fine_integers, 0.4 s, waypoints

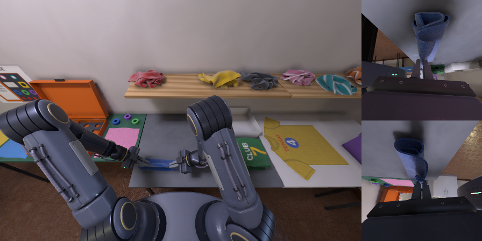R 319 51 94, 5 74 -67, -99 -5 -13, 4. L 330 196 95, -5 -74 -67, 97 -19 13, 8. Base. Head 0 48. Camera 51 2 771, 67 0 -74, 0 -100 0
31864,5140,9419,-17860,16024,6580,381,32977,19625,9519,19108,14907,-7227,767,0,0,0,19,8368

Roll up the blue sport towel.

30045,5201,6723,-18441,15214,6149,105,31139,19885,6776,19683,14072,-6875,640,-1,51,0,45,8361
